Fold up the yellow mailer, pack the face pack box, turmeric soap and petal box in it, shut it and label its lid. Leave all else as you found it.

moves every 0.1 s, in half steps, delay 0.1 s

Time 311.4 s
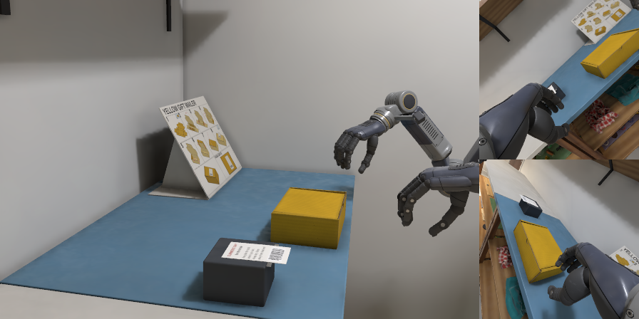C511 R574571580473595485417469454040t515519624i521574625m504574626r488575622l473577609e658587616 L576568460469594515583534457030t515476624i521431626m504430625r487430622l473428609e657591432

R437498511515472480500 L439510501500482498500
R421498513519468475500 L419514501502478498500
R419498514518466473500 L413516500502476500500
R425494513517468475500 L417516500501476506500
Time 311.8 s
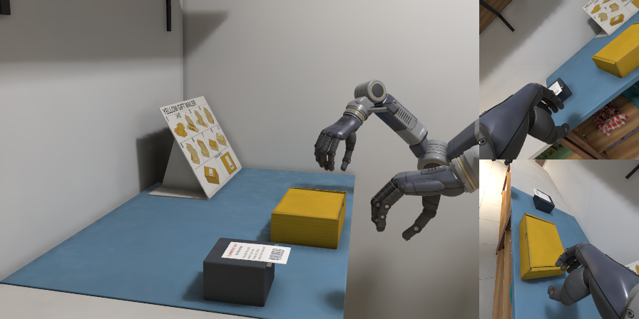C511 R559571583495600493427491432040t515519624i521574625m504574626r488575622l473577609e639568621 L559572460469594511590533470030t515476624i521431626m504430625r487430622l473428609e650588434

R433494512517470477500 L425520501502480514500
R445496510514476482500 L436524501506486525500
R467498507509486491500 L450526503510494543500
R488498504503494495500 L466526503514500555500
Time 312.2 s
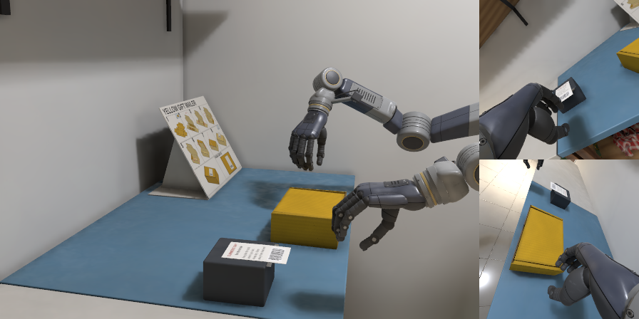C511 R547570585509600503441508420040t515519624i521574625m504574626r488575622l473577609e624550614 L543577460451586511584551481030t515476624i521431626m504430625r487430622l473428609e652592440

R500498502 L478522499512502557500
L482518501512502555500
L486516498510500543500
L489512495508498529500
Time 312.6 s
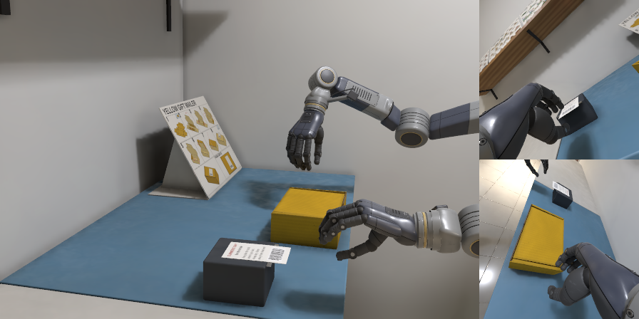C511 R547570586510599503441509420040t515519624i521574625m504574626r488575622l473577609e624549614 L537580461423561518559580485030t515476624i521431626m504430625r487430622l473428609e663599445

L490510497505498521500
L490510499505500518500
L490508499505500518500
L490506501505500520500
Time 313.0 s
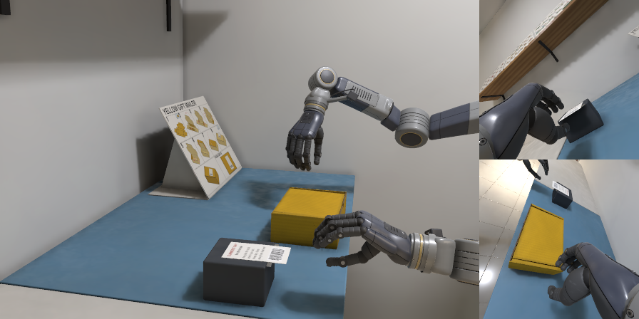C511 R547570585510599504441509420040t515519624i521574625m504574626r488575622l473577609e624550614 L534582461415548520547588489030t515476624i521431626m504430625r487430622l473428609e664600446

L483510507505500523500
L473514506506500529500
L469516507506500529500
L478506503503498520500
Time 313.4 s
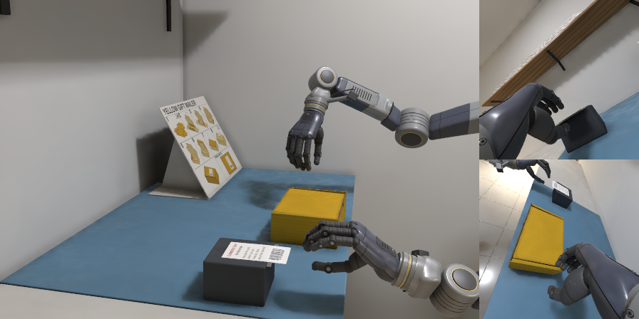C511 R547570586510599504441509420040t515519624i521574625m504574626r488575622l473577609e624550614 L528585462407530523529596493030t515476624i521431626m504430625r487430622l473428609e658600458

L494498499501498508500
hold
hold
hold
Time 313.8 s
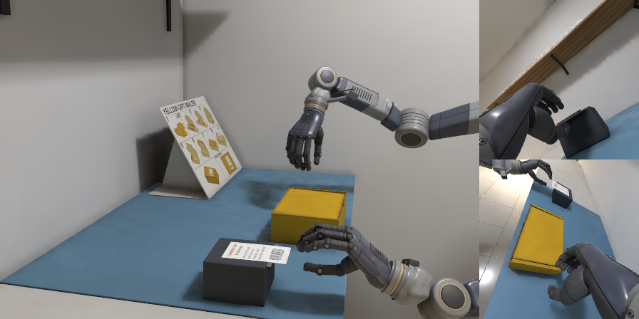C511 R547570586510599503441509420040t515519624i521574625m504574626r488575622l473577609e624550614 L527585462406526522526597494030t515476624i521431626m504430625r487430622l473428609e657600459

hold
hold
L502498498
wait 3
L482498503t500496500i500507499m500505500r500506500l500505500
L462500505
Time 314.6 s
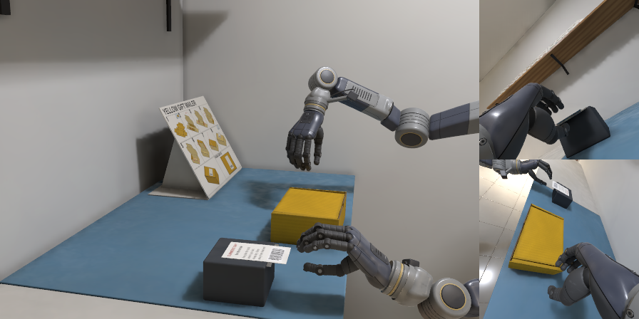C511 R547570586510599503441509420040t515519624i521574625m504574626r488575622l473577609e624550614 L527585462406526522526596494030t515476624i521431626m504431625r487430622l473428609e655599459

L458500506i500506500m500505500r500506500l500505500e453478513
L467500507500498500500t499497500i500504500m500505500r500506500l500505500e460480518
L477498507t499497500i500504500m500505500r500506500l500505500e469484512
L484498504t500496500i500505500m500505500r500506499l500505500
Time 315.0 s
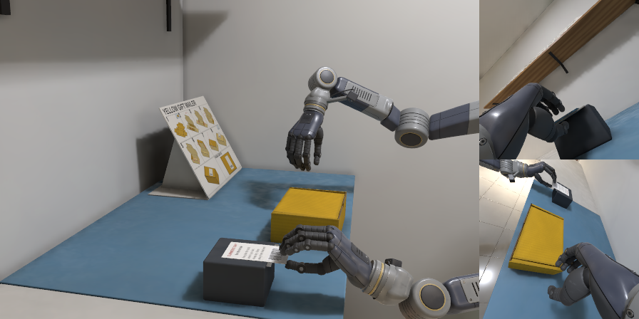C511 R547570586510599504441509420040t515519624i521574625m504574626r488575622l473577609e624550614 L518585464406526521525597494018t515471624i521439625m504438625r487439622l473435609e647595462

L492498501t500496500i500505500m500505500r500506499l500505500
Lt500496500i500505500m500505500r500506500l500506500
Lt500496500i500506500m500505500r500505500l500506500
Lt500496500i500505500m500505500l500506500
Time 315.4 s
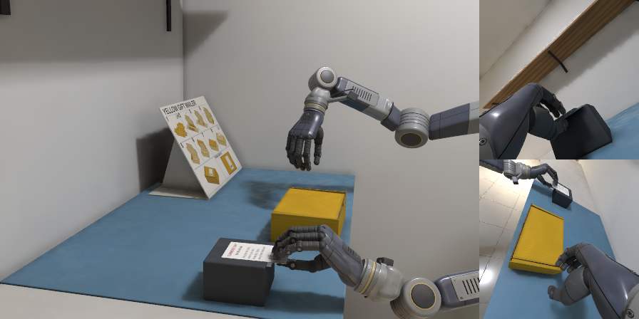C511 R547570586510599503441509420040t515519624i521574625m504574626r488575622l473577609e624550614 L516585464406526521526597494007t515466624i521445626m504444625r487446622l473442610e645594462

Lt500496500m500505500
Lt500496500
Lt500496500m500501499
Lt500499500i500503499m500502499r500503500l500503500
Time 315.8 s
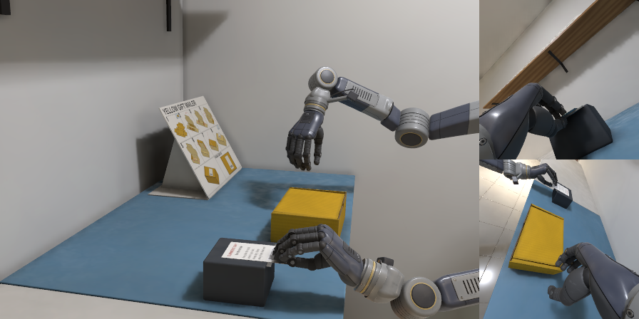C511 R547570586510599503441508420040t515519624i521574625m504574626r488575622l473577609e624550614 L516585464406526521525597494000t515463624i521448626m504448626r487448621l473447610e645594462

Lt501492497i499507498m500504498r500505500l500505500
Lt502484494i499511496m500506498
L502500500t502479491i498513494m500507496r501504498
Li499512495m500506497r502505498
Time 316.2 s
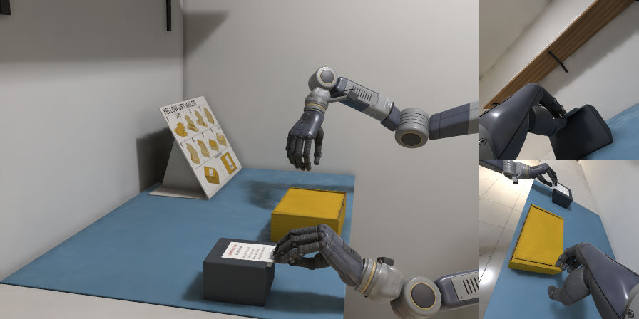C511 R547570586510599503441508420040t515519624i521574625m504574626r488575622l473577609e624550614 L516585464406526521525597494000t515461624i521450626m504449625r486451622l473451610e645594462

L504498499t502479491i499512495m501507497
L510482497r501504498
L518462495500500502500
L535440493503500510500t502480492
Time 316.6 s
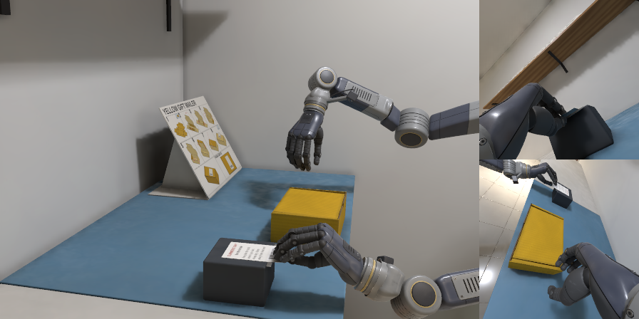C511 R546571586510599503441509420040t515519624i521574625m504574626r488575622l473577609e624550614 L516582464406526521525597494000t515460624i521450626m504450626r488452621l473452610e647595461

L545422490504500514500
L547418487500500502500
L543422490496500486500e530506443
L535440501495502480500
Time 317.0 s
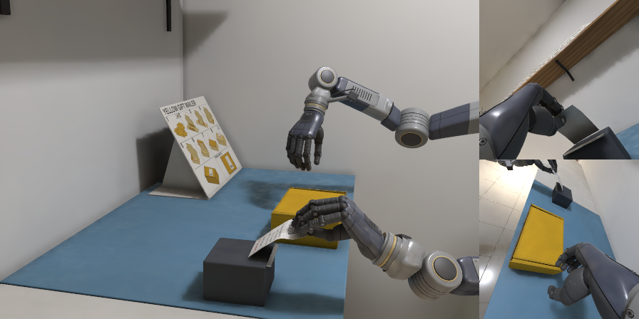C511 R547570586510599503441508420040t515519624i521574625m504574626r488575622l473577609e624550614 L526566462405524521523597495000t515460624i521450626m504450626r488454620l473452610e654598456

R502498498 L525466517497504482500
R499500496 L521486549500506488500
R499502492 L519496578501506492500
R496502486 L516500570e499484462
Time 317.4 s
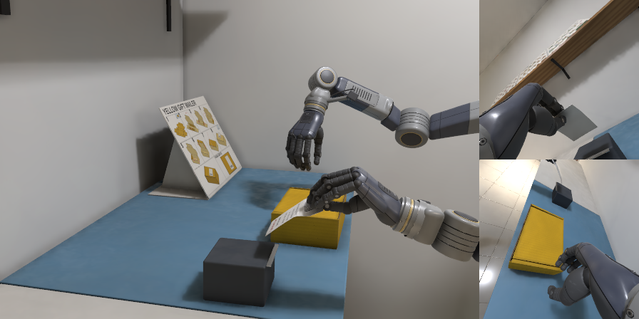C511 R546571585510599504441509420040t515519624i521574625m504574626r488575622l473577609e623550613 L531560469409535523534594492000t515460624i521450626m504450626r488454620l473452610e657596443

R495502482 L513496549500504500500e496494486
R495500480 L511496537e495510525
R495500480 L509498535e499518549
R495502482 L509498535e499516551
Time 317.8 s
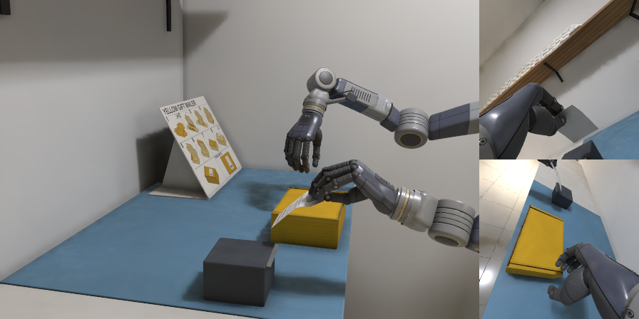C511 R545571581510599504441509420040t515519624i521574625m504574626r488575622l473577609e622549611 L533560480410535525534594491000t515460624i521450626m504450626r488454620l473452610e657597446

R495502482 L509500535
R495502480 L508500531
R495502482500498502500 L513498549500502500500
R498500486 L519500578
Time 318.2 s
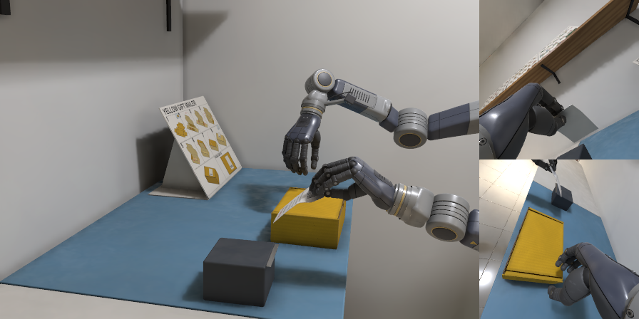C511 R543572577510599504441508420040t515519624i521574625m504574626r488575622l473577609e621549609 L535560487410536525534593491000t515460624i521450626m504450626r488454620l473452610e658600457

R501500490 L522504598
R501500496 L525506604498502502500
L525506604499502504500
R502498498 L525508607501500508500
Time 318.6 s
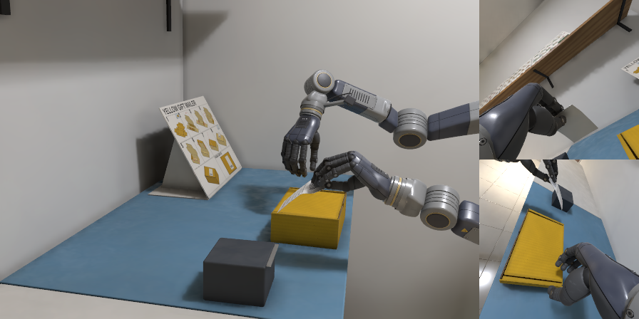C511 R543572576509600504442508419040t515519624i521574625m504574626r488575622l473577609e620549608 L539561509410535526533594490000t515460624i521450626m504450626r488454620l473452610e661602476

L527510617504500512500
L527512619504500514500
L527512617504500514500
L524510598504500512500
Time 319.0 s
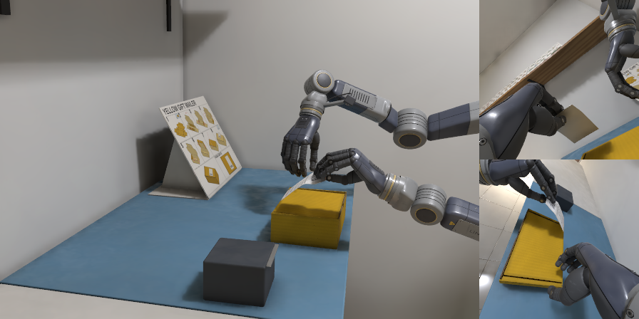C511 R543572576509600504442508419040t515519624i521574625m504574626r488575622l473577609e620549608 L544564535407526527525596492000t515460624i521450626m504450626r488454620l473452610e666600491

L519506574503500510500
L512504539
L506500511
hold
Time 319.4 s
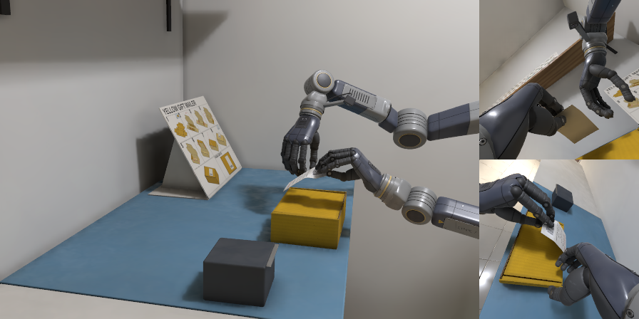C511 R543572576509600504442508419040t515519624i521574625m504574626r488575622l473577609e620549608 L547565548406521527520598494000t515460624i521450626m504450626r488454620l473452610e666599496

hold
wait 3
R504498497
Lt502482493m500507496
hold
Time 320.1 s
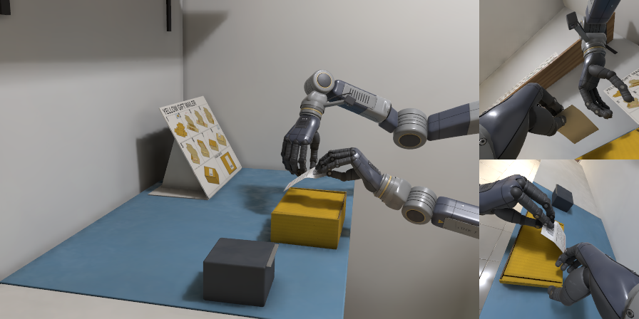C511 R543572576509600504442508419040t515519624i521574625m504574626r488575622l473577609e620549608 L547565548406521527520598494000t515460624i521450626m504450626r488454620l473452610e666599496

hold
R501498494 L504518497500496500500
R500500486 L508536497500494500500
R493508463 L512538496
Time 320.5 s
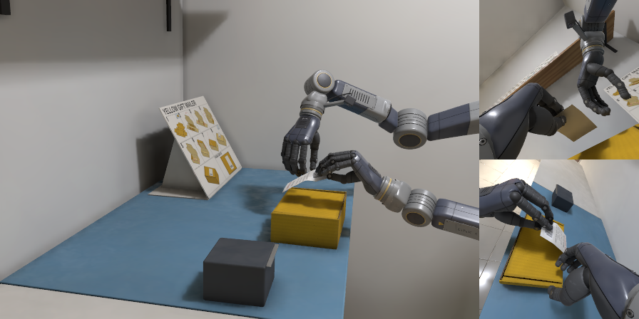C511 R542572574509600504442508419040t515519624i521574625m504574626r488575622l473577609e620549608 L548569548406521525520598494000t515460624i521450626m503450626r488454620l473452610e668599495

R485516439e484496470 L515534494500498500500
R483522426 L519534493
R484526430 L519532493
R491528449500502500500 L512520496
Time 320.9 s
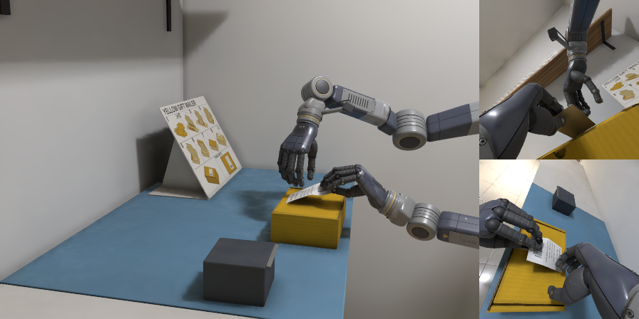C511 R538578559510599504442509419040t515519624i521574625m504574626r488575622l473577609e617550600 L551577547405521524520598494000t515460624i521450626m503450626r488454620l473452610e671601492

R498526470 L506506497
R500524488
R501520496
R502512500 L502498500
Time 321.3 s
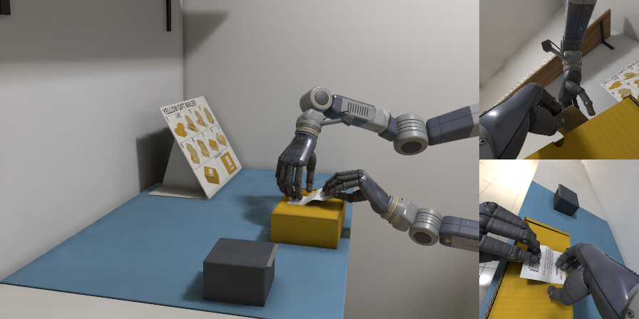C511 R538582556509600503441508420039t515519624i521574625m504572625r488575622l473577609e616552598 L552578547405521524520598494000t515460624i521450626m503450626r488454620l473452610e671601492

Rm500502500
Rm500503501 L502498498
Rm500504501
R504506501i500500501m500505502 Lt501486495i499510496m501506497
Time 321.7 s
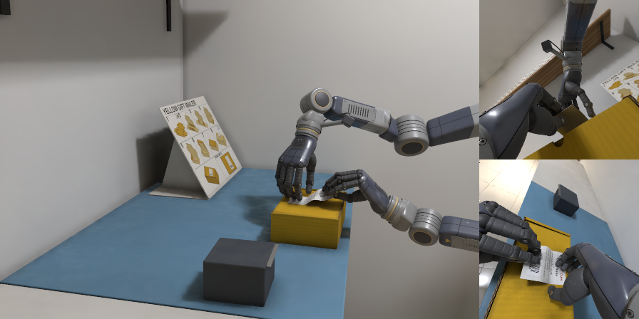C511 R538583556509600503441507420039t515519624i521574625m504572624r488575622l473577609e617553598 L552578547405521524520598494000t515460624i521450626m503450626r488454620l473452610e671601492

Lt500495499i500503499m500502499
Rm500505502 Lt500501500i500499500m500499500r500499500l500499500
Rm500505502 Lt500502500i500498500m500498500r500497500l500498500
Ri501500500m500505502 Lt500503500i500497500m500497500r500496500l500496500
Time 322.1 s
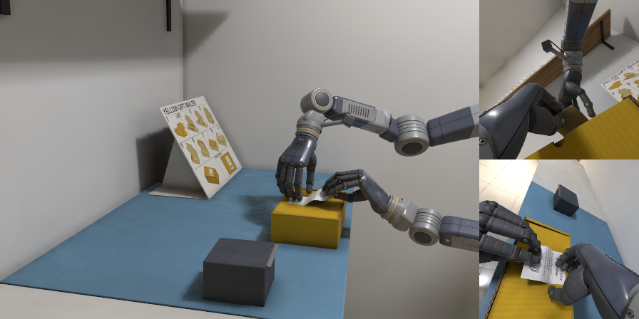C511 R538582556508600503441507420039t515519624i521574626m504573625r488575622l473577609e617553598 L552578547405521524520598494000t515462624i521449626m503448626r488453620l473451609e671601492

Rm500506502 Lt500504500i500495500m500495500r500495500l499495500
Lt500513500i500486500m500486500r500485501l499486500
Lt500515500m500488500l499487500
Lt500514500i500492500l500491500
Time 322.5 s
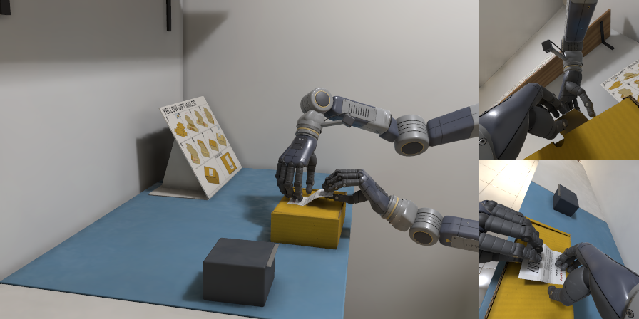C511 R538583556508600503441507420039t515519624i522574626m504573625r488575622l473577609e617553598 L552578547405521524520598494021t515472624i521437626m503436626r488440621l472438610e671601492

Rm499507503 Lt500509499r500494501l500494500
Lm501500499
Ri499500500 Lt500502500
Rm499508503
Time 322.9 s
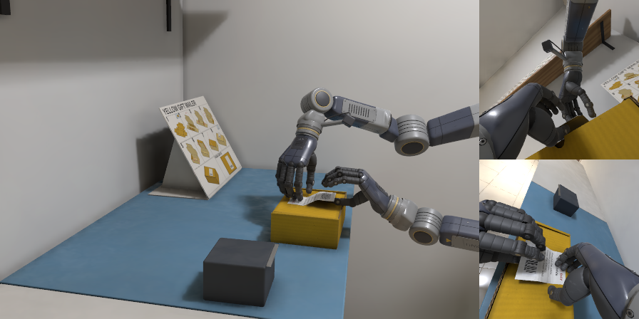C511 R538582556508600503441507420039t515519624i521574626m504573625r488575622l473577609e617553598 L552578547405521524520598495028t515478623i521435626m504435625r488434622l472433609e671601492

Lt500501501
Lt500500501
Rm500509503
Lt500500501
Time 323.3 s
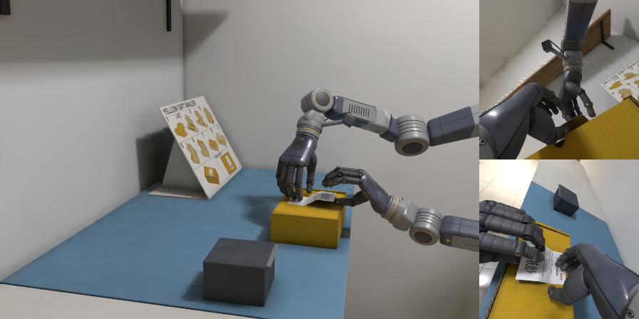C511 R538582556508600503441507420039t515519624i521574626m504573625r488575622l473577609e617553598 L552578547405521524520598494027t515477624i521435626m504435625r488434622l472432609e671601492

Lt500499500
L517500493
Rm500510503 L539500488t500499500
L556498482500500498500t500499500
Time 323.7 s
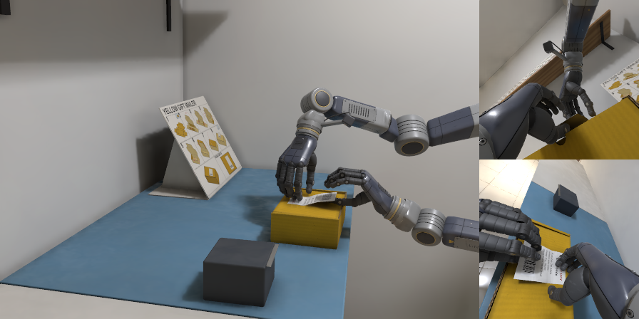C511 R538582556508600503441507420040t515519624i521574626m504574625r488575622l473577609e617553598 L556578546405521524520598494027t515476625i521435626m504435625r488434622l472432609e674602490

Rm499509502 L564492479497500494500t500498500
R504502501 L558486482496500488500t500496500
R504492499 L548482485495498480500
R508484497 L541480488493498479500e541500504
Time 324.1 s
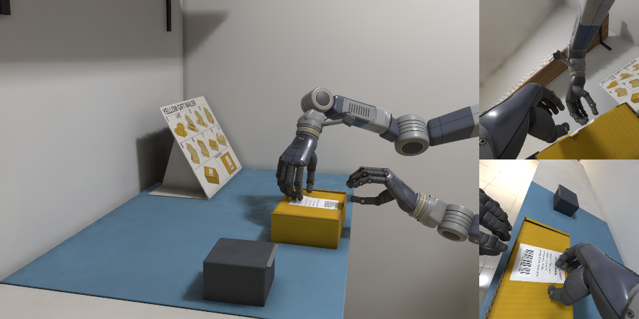C511 R538582556509600503441508420043t515519624i521574626m504580627r488575622l473577609e616552598 L568576542408531523530595492023t515473625i521435626m504435625r488434622l472432609e686605485

R525484492m500503501 L531484492494502487500e527498504
R543486488m500494499 L518492495497502494500
R541496488m501492498 L508496499
R527508492
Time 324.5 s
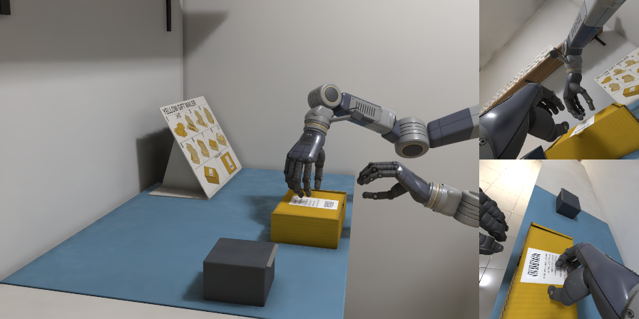C511 R545579554509600504441508420041t515519624i521574626m504578626r488575622l473577609e619556601 L572574541410537523536593489022t515472625i521435626m504435625r488434622l472432609e690604485

R516520496
R508522497 L502500498
R504508497
R508492497e499492504
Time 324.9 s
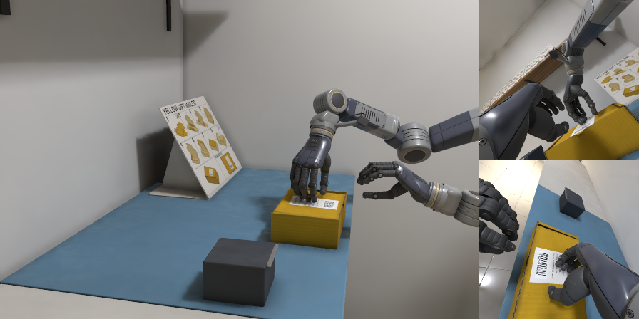C511 R546583554509600503441508420040t515519624i521574626m504574625r488575622l473577609e621559602 L572574541410537523536593489022t515472625i521435626m504435625r488434622l472432609e690604485

R519482493
R531478492
R537488489
R535498489
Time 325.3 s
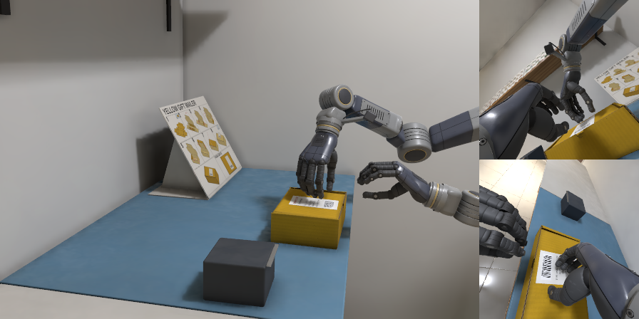C511 R552579552509600503441508420040t515519624i521574626m504575625r488575622l473577609e622560604 L572574541410537523536593489022t515472625i521435626m504435625r488434622l472432609e690604485

R523512493
R512522496
R506520497
R504514497
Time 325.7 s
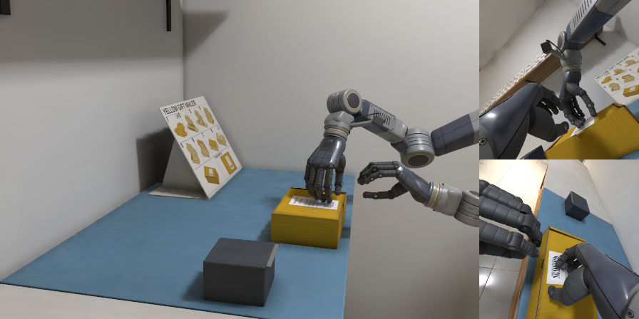C511 R555583551509600503441508420040t515519624i521574626m504574625r488575622l473577609e624563605 L572574541410537523536593489022t515472625i521435626m504435625r488434622l472432609e690604485

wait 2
R502508500m500501501
Ri501500500
hold
Le508496517
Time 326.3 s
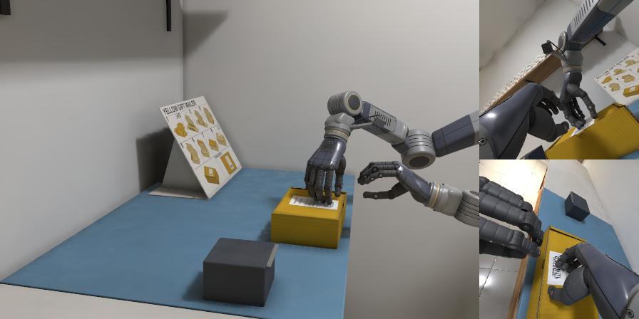C511 R555583551508600503441507420039t515519624i521574625m504574624r488575622l473577609e625564605 L572574541410537523536593489022t515472625i521435626m504435625r488434622l472432609e690604485

Rm499502502 Le516492530
L502498500e519490532
Ri500501500 Le516490528
Le514490526
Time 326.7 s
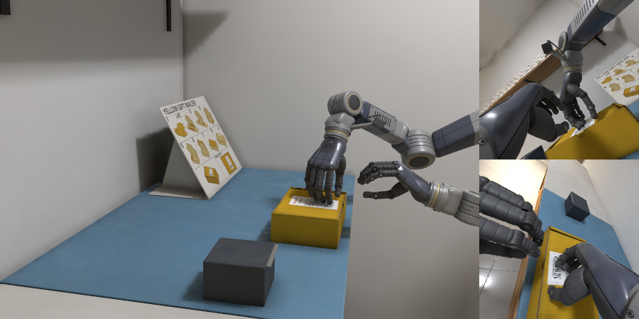C511 R555583551508600503441507420039t515519624i521574625m504573625r488575622l473577609e624564605 L572574541410537523536593489022t515472625i521435626m504435625r488434622l472432609e694602491

hold
Rm500503502 Le509490521
hold
Le509490519
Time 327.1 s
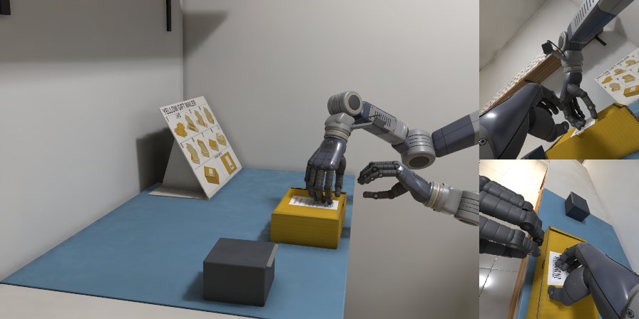C511 R555583551508600503441507420040t515519624i521575625m504573625r488575622l473577609e624564605 L572574541410537523536593489022t515472625i521435626m504435625r488434622l472432609e696601495

R502502502t500495500i500504500m500509502r500504500l500505500 L499498494t500504500i500496500m500496501r500496500l500496500
R507476505t500487500i500513500m500517502r500513500l500513500 L492488469499504496500t500512500i500487500m500487501r500489500l500487500
R512448512t500486500i500514500m501520501r500514500l500511500 L479474434499508494500t500520500i500480500m500484501r500482500l500480500
R525432533m500512499e500470526 L473464413499510494500t500519500i500481500m500481500l500482499
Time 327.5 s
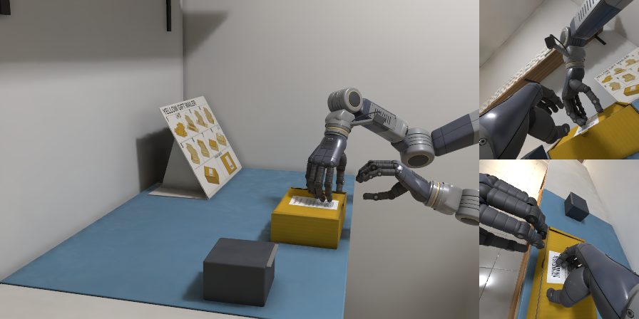C511 R556578553509600503441508420063t515509624i521586626m504589627r488586622l472589609e624561606 L570572534412540526538592488045t515483625i521423626m504423626r488424622l472419610e695600496

R540434557m500502499l500503499e514476542 L474462405499512494500r500487500e451516469
R552440579m500497499 L478466414501512494500m500493499l501496499
R555446585 L482474432501508496500
R544456570 L491484463500504498500
